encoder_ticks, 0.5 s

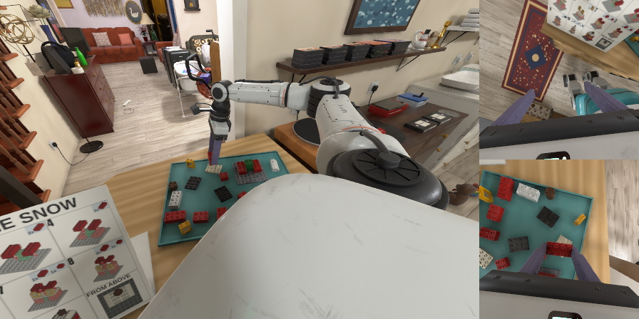R joints 83 78 -88 83 97 -75 -41, 476 -494 90, 16 15 -98, 71 -71 1, 62. L joints -2 128 44 120 -37 99 -129, 269 258 382, 0 0 -100, 0 -100 0, 128. Torso joints 375. Base. Head -60 40. Camera 112 -74 533, 38 -66 -65, -87 -50 0
2990,2932,1049,2992,3152,1195,1579,62,2020,3501,2554,3408,1628,3173,575,128,375,0,0,2048,1363,2505

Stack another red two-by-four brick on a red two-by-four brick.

2942,3122,1047,3084,3188,1230,1511,52,2020,3501,2554,3408,1628,3173,575,128,375,0,0,2048,1364,2505
